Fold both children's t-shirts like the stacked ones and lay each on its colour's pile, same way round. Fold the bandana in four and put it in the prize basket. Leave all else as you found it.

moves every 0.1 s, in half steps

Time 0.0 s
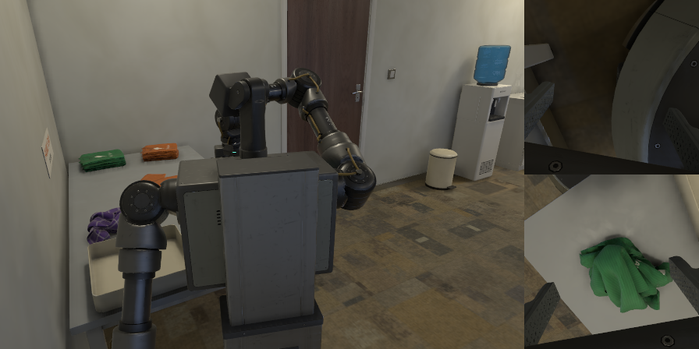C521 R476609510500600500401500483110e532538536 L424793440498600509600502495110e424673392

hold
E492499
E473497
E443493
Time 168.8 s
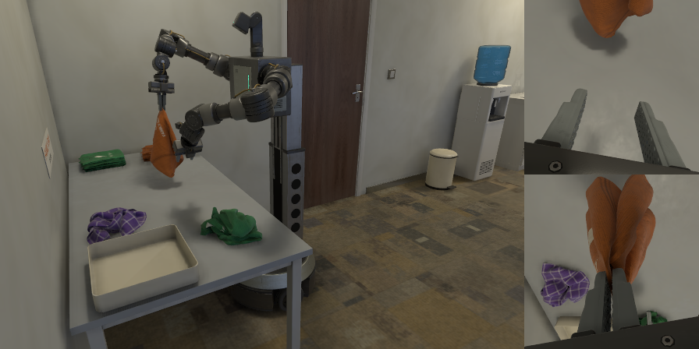C521 R381577667496598478583515553005e378499743 L414619611467571562589501546049e496552551

hold
hold
hold
hold
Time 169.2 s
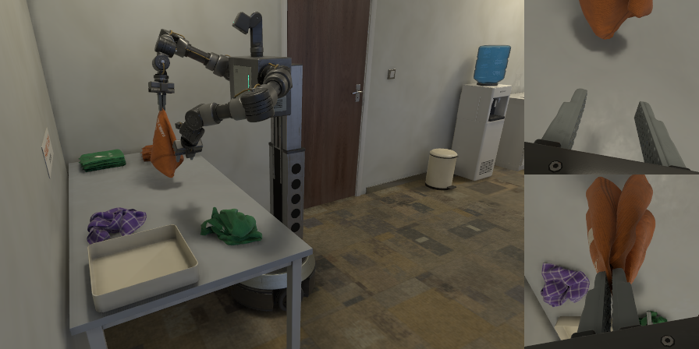C521 R381577667496598478583515553005e378499743 L414619611467571562589501546049e496552551

hold
hold
hold
hold
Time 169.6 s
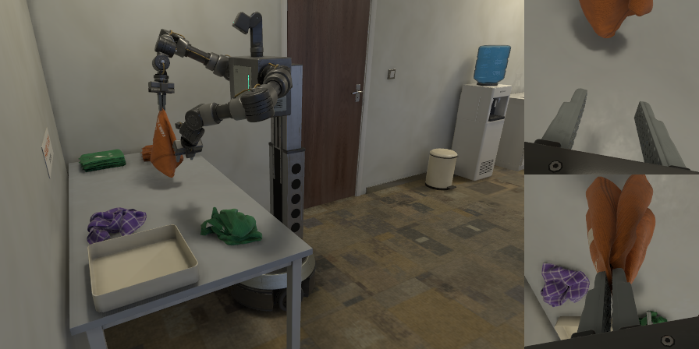C521 R381577667496598478583515553005e378499743 L414619611467571562589501546049e496552551

hold
hold
hold
hold
hold
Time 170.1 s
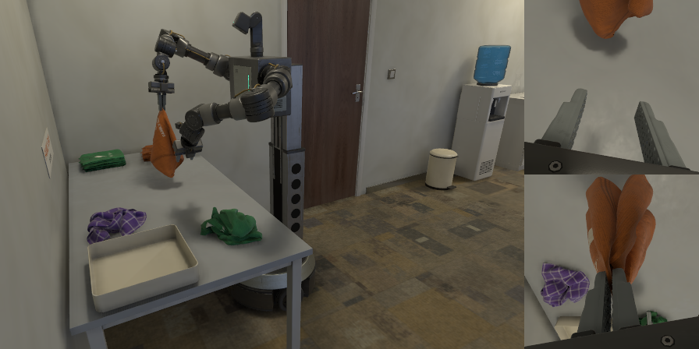C521 R381577667496598478583515553005e378499743 L414619611467571562589501546049e496552551

hold
hold
R529506500501514496500e504494493 L516500493495500497481
R555512500501526494500 L531500489489500495500
R574516501502534492500 L542500485485500493500
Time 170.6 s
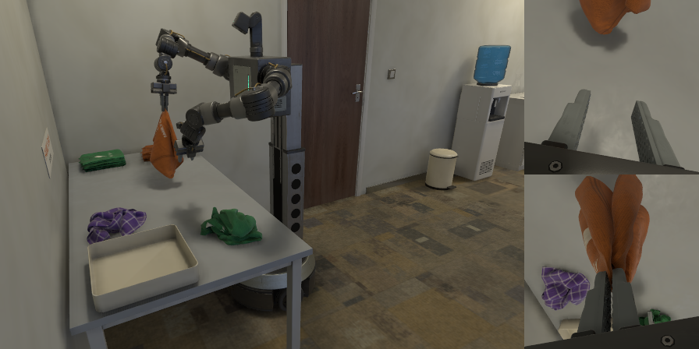C521 R385578667496598479588513546005e378498741 L417619610468574560589501546036e497551550

R576516501500532492500 L546500486485500493500
R574516501500532490500 L542500485485500493500
R571518502502534490500 L540500485485500493500
R573518503502534490500 L540502485486500491500
